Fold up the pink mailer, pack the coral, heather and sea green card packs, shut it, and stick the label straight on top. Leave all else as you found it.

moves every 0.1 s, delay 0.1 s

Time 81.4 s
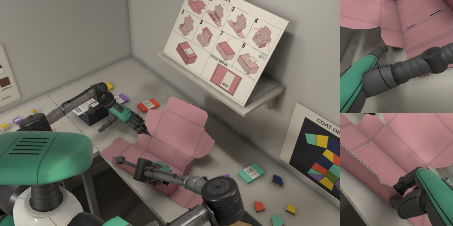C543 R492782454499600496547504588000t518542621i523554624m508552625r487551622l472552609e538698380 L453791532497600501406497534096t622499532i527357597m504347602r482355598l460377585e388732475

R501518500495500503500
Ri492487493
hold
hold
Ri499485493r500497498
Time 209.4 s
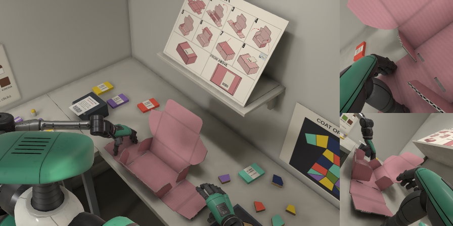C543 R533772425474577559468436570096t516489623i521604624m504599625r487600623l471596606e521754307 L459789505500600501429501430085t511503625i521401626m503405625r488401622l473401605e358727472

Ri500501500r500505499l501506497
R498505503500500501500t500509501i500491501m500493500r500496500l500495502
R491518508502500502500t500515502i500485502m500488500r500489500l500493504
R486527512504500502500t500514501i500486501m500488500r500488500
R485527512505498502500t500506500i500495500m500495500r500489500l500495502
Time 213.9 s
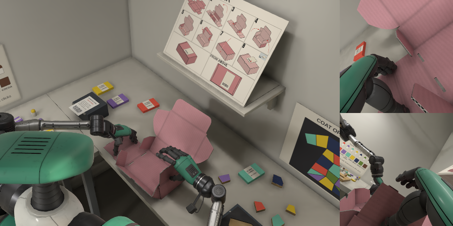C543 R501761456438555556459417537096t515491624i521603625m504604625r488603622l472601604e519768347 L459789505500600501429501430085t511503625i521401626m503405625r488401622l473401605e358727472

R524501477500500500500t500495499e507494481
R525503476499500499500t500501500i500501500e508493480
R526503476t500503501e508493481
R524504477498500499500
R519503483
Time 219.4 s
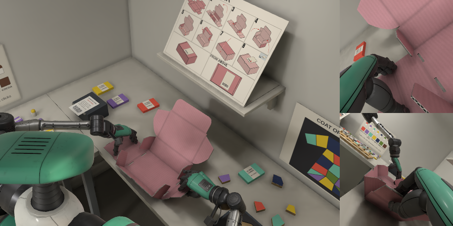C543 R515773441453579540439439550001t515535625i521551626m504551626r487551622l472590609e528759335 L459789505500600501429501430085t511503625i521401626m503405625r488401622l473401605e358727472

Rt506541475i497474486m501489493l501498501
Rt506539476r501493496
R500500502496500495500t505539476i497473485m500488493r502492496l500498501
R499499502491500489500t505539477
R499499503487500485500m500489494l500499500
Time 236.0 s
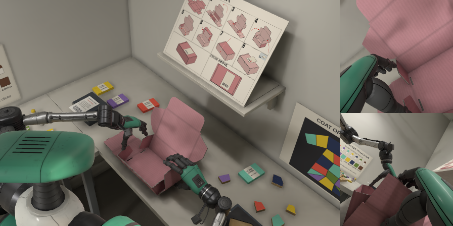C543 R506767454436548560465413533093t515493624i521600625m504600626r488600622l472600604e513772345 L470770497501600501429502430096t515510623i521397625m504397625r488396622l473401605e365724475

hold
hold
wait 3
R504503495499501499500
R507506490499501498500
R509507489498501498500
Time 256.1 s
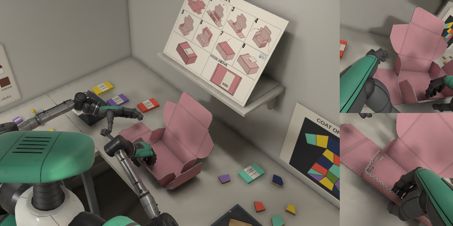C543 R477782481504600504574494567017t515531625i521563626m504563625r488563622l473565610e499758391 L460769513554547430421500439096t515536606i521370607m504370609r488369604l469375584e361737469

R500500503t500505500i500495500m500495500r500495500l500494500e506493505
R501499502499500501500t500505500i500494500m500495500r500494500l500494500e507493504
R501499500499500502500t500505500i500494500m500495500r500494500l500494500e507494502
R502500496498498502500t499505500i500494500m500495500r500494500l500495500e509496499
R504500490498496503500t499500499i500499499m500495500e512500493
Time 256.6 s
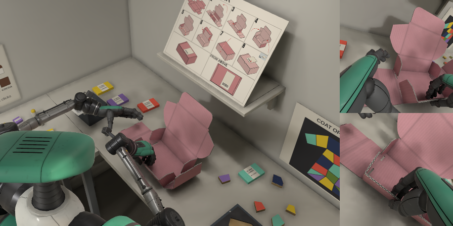C543 R477782481502600502574497567002t516538625i521556626m504555625r488554622l472556610e503755393 L460769514554547430421500439096t515536606i521370607m504370609r488369604l469375584e361737469

R505501484497494503500t501518493i499489496m501497498r500496500l500496500
R506501480497492504500t504535482i498481491m501493495
R505501480496492503500t507544472i498476487m501490493r501493497
R505502480496492503500t506542474r501492496
R505503480495492503500
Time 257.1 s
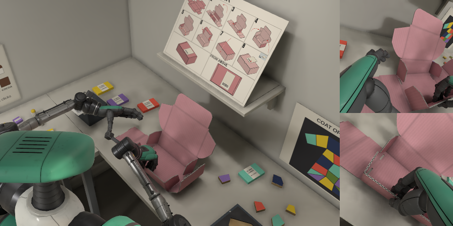C543 R479782474498600498567503574000t516541624i523554626m504553624r488551623l472551610e509757388 L460769513554547430421500439096t515536606i521370607m504370609r488369604l469375584e361737469

R505504483496493503500i497475487
R504506487497496503500m501490495
R503509492497498502500
R501511496
hold
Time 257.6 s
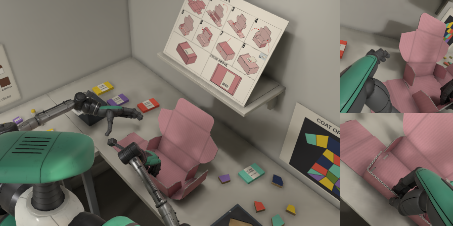C543 R480783467494600494559509580000t517542624i522555626m505553624r487549622l472551610e513758382 L460769513554547430421500439096t515536606i521370607m504370609r488369604l469375584e361737469

R501511497
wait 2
L513511496500505500500
L525523491500509500500
L535529485500508500500
L535527484500504500500
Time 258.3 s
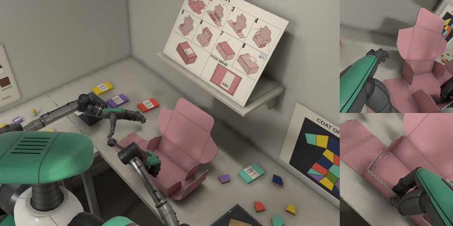C543 R480783467494600493559509580000t517542624i522555626m505553624r487549621l472551610e513758382 L464773511549547427417500444096t515536606i521370607m504370609r488369604l469375584e368740470

L532522481
L527517481
L522510481
L518506482e499502499
R501511498497500501500 L511503484e495500499
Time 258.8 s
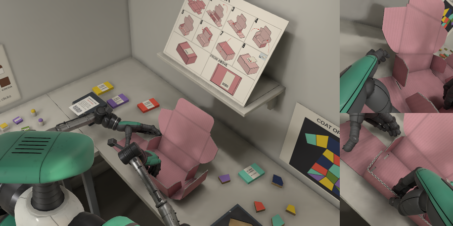C543 R481783467494600493559509580000t517542624i522554626m505553624r487549621l472551610e513758382 L479783502547547425415500447096t515536606i521370607m504370609r488369604l469375584e377746469

R502511498496500502500 L504502486
R502511499495501503500e502498501 L497501488
R502511499494501504500e504496502 L493500489
R502511499494500504500e505495502 L492500491500499500500
R502511499494500504500e504495501 L493499491
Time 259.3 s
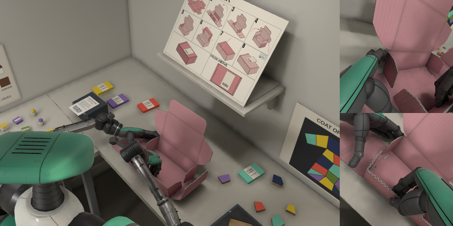C543 R481783468490599490558514580000t517542624i522554626m505553624r487549621l472551610e515756383 L480784494547547425415500447096t515536606i521369606m504370609r488369604l469375584e370746468

R502511498495500503500 L494500493i500502502
L496500496
R501511497497501501500 Li500503502
R500511497497501501500 L500500499500500501500
hold
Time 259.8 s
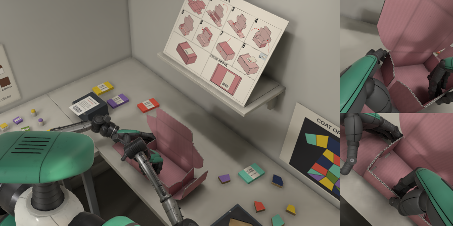C543 R481783468487598487558518580000t517542624i522554626m505553624r487549621l472551610e515755384 L478784492548547426416501446096t515536606i521369606m504369608r488369604l469375584e367746467

Li500504503
L500501500500500500500
L501501499500498500500
L502501497500496500500
L503500495500494500500i500504503
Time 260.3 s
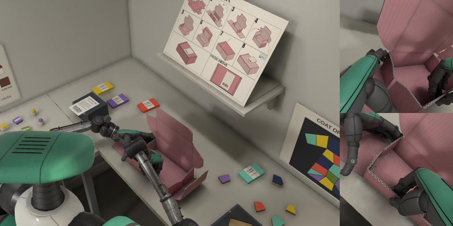C543 R481783468487598486558519579000t517542624i522554626m505553624r487549621l472551610e515755384 L478783492550547427418500443096t515536606i521370606m504370608r488369604l469375584e366745467

L504500494500493500500
L504500494500493500500
L504501494500493500500
L504501495500495500500
hold
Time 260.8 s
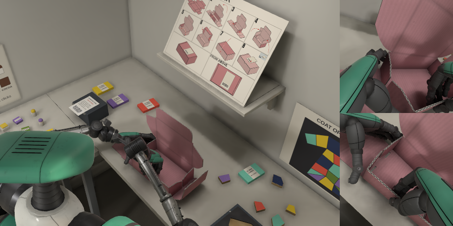C543 R481783468487598486558519579000t517542624i522554626m505552624r487549621l472551610e515755384 L480783490559547434425500434096t515536606i521370607m504370608r488369604l469375584e361745465

L501500498i501505503
hold
hold
L502501499t500497503i500502502m500503503r500503503l501502502
L503501500t500492508i500501501m500509508r500508507l502506507
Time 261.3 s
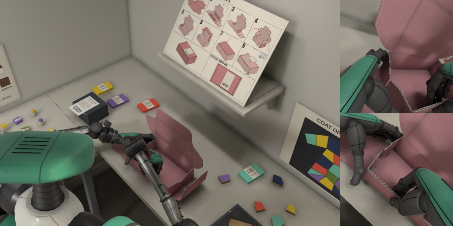C543 R481783468487598486558519579000t517542624i522554626m505553624r487549621l472551610e515755384 L480783489559547434426500433096t515536606i521370607m504370608r488369604l469375584e361745465

L503501501m500502501r500506505l501504505
L503500502t500499500i500503502m500500498r500503502
L503500501t500497500i500504503m500500498
Lt500495502i500505503m500501500
Lt501499500i501502501m500500499
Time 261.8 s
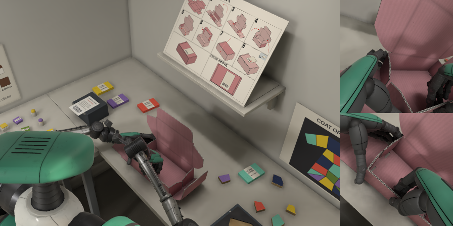C543 R481783468487598486558519579000t517542624i522554626m505553624r487549621l472551610e515755384 L481783490559547434425500433096t514532610i520372608m504372610r488376610l471380589e362745466

Lt501499501i501503502m500501501r500502502l501501501
Lm500501501
Li500502502
Lt500498501l500501501
Li500502502m500501501
hold
R500509497t502523490i498487495m500495498r501497499 Lt501498502
R500507497t500501500i500499500m500499500r500499500e503498500
R500504498t500499500i500501500m500501500r500501500l500501500e506495501 Li500503502r500501501
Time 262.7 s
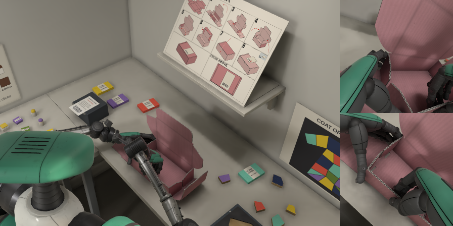C543 R481783468487598486558519579000t517541624i522555626m505553624r487549621l472551610e515755384 L481783490559547434425500433096t514531611i520373609m504374612r488377611l471382591e362745466

R501501498t500499500i501501500m500502500r500502500l500502500e506493502 Lt500498501m500501501l500501501
R500498499t500499499i500502499m500503500r500503500l500503500e504494502 Lt500497502r500501501
Rt500498499i500502499m500503500r500503500l500504500 Lm500501501r500502501
Rt499491500i500509500m500509501r500511500l500509500
Rt498487501i500515500m500513501r500515500l500516500
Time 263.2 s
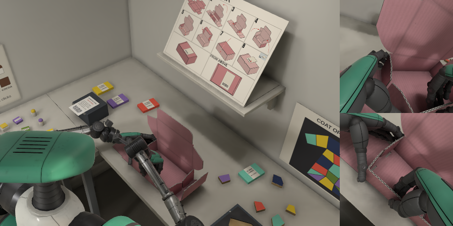C543 R481783467487598484558521579005t517538624i522558625m505556624r487553621l472555610e518752385 L481783490559547434425500434096t515529612i521374610m504375613r488379613l471383592e362745466

Rt499489501i499510500r500512500l500514500 Li500502501m500501500
Rt499493500r500509500l500510499
Ri499499500m499502500 Li500502501
R500497500i500499500m499501500r500503500l500502500
R499481500t500494500i500505500m500507500r500507500l500506500
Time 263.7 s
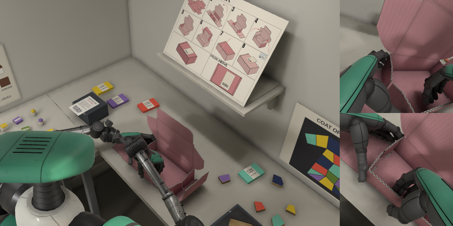C543 R481783467487598484558521579030t515525624i521570625m504568625r487569621l472571609e518752385 L481783490559547434425500434096t515529613i521376611m504376613r488379613l471383592e362745466

R499464499501499500500t500489500i500511500m500512500r500512500l501509500e507483509
R501460495503497500500t500484500i500516500m500516500r500514500l500516500e515478505 Li499501501
R504469491505494500500t500482500i500517500m500517500r500516500l501513500e519484495
R508483487509491500500t500482500i500517500m500517500r500517500l500512497 Lt501498501
R511493484512488500500t500485500i500514500m500514500r500515500l500511495 Ll500501501
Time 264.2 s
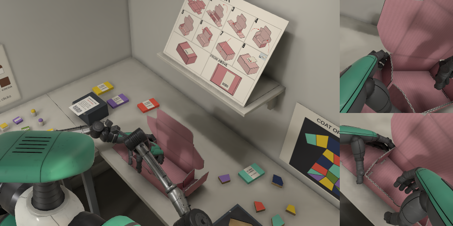C543 R482769466487598488555517582063t515508624i521586626m504586625r487585622l472589609e522746386 L481783490559547434425500434096t515529613i521376611m504376613r488380613l471383592e362745466

R514499481514486500500l500508497
R514500481514485499500l499507497e520510452 Lt500499501
R513500481514485499500l499505498e517508450
R513500481514486500500r500501500
R514500481514486500500 Li500502501m500501501
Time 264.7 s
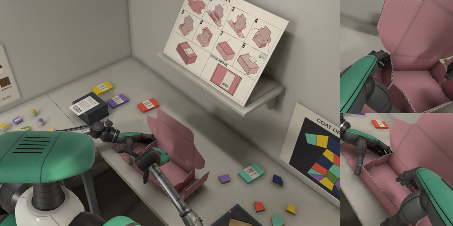C543 R488767458489599508534496594092t515493624i521600626m504600625r487600622l472599605e533749365 L481783490559547434425500434096t515528613i520376611m504376613r488380613l471383593e362745466

R514501481514485500500 Lt499498501
R513501481514485499500 Lt499497502i500503502
R513500481515486500500 Lt499496502m500501501r500501500
R513500481515485500500 Lt500495503i500503502m500502501
R513501481514485500500 Lt500494503i500505503m500504502l501502501
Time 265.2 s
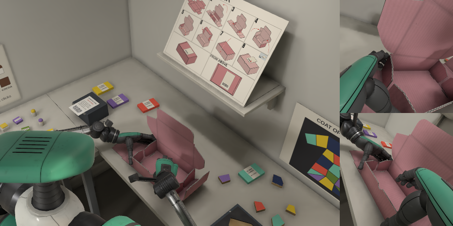C543 R494767449485595529509472596092t515493624i521600626m504600625r487601622l472600605e539745338 L481783490559547434425500434096t515527614i521376612m504377614r488380613l471384593e362745466

R514501482514485500500 Lt500494503i500506504m500504502l501502502
R513500483514486500500 Lm500504502r500499500
R510500487511489500500 Ll500501501
R506499492507493500500 Lt499494503m500503502
R503500495504495500500 Lm500504502r500501501l500501501
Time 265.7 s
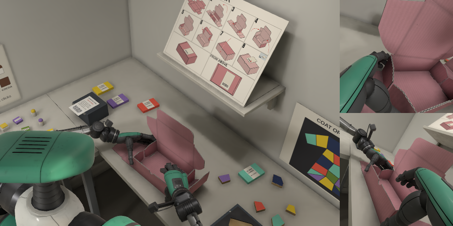C543 R500767440476586545486451586092t515493624i521600626m504600625r487601622l472600605e542729318 L481783490559547434425500434096t515525615i521378614m504379615r488380613l472386595e362745466

R504500495504496500500 Li499505503l500501501
R504500495504495500500 Lm500505502
R504500495504495500500 Lt499494503r500502501l500501501
R505501495504495500500 Lt499493503m500505503
R506501494505495500500
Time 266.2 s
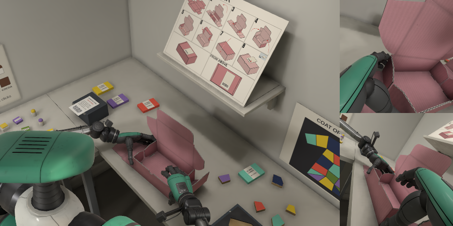C543 R502767438472582549479445581092t515493624i521600626m504600625r487601622l472600605e543723316 L481783490559547434425501433096t515525616i521379614m504380616r488381614l472387596e362745466

R505500493506495500500
R505499493506494500500
R506500493506494500500 Lt500495502i499504502l500501501
R509500494508492500500 Lt500496502
R515500496511489500500 Lt500497501i499503501m500504501
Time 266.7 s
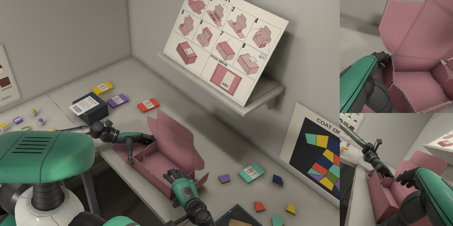C543 R505767435468578554472438573092t515493624i521600626m504600625r487601622l472600605e539727311 L481783490559547434425501433096t515525616i521379614m504380617r488382615l472388597e362745466

R524500500513487499500e486540504 Lt500498501
R532501505514486499500e484550517 Lm500503501
R534503510514486500500e485550530 Lt499497501i499503502m500504501
R531504514513486501500 Lt499496502m500505502
R522508515512487501500
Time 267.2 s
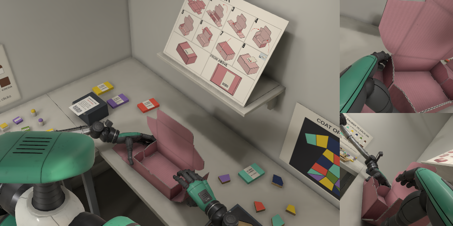C543 R517767436456565562458424550092t515493624i521600626m504600625r487601622l472600605e532747316 L481783490559547434425501434096t515525616i521379614m504380617r488382615l472389597e362745466

R509515517509490502500 Lm500504502
R498519518507492504500 Lt499497501
R492519518505494504500 Lt499498501m500503501
R492514515503496503500 Li500502501
R494506510 Lt500499500m499502500r500499500
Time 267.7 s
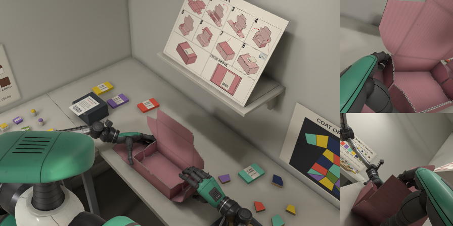C543 R521773445442552562456415529092t515493624i521600626m504600625r487601622l472600605e528759336 L481783490559547434425501433096t515525616i521378614m505380617r488382615l472389597e362745466

R496500505500499501500
R499498501500500500500 Lt499500500
R500500500 Lt499498501i499504502m500503501r500501500
Lt499496502m500504502r500502501
Lt499495502
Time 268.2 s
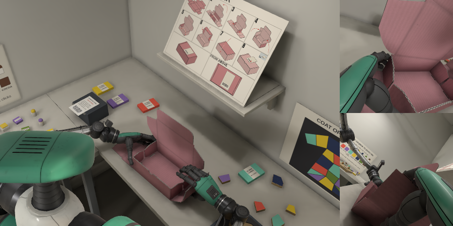C543 R519775447440550562456414527092t515493624i521600626m504600625r487601622l472600605e527761339 L481783490559547434425501434096t515525616i521378614m504380617r488382615l472389597e362745466

R500499500 Lt499494503i499505503m500504502
R500497501498500502500 Lt500492504m500505502r500501501
R500496502496499505500
R500495503494499506500 Lt500490504i499506503m500506502r500502501l500501500
R500496503494499507500
R501496504493500507500e498503505
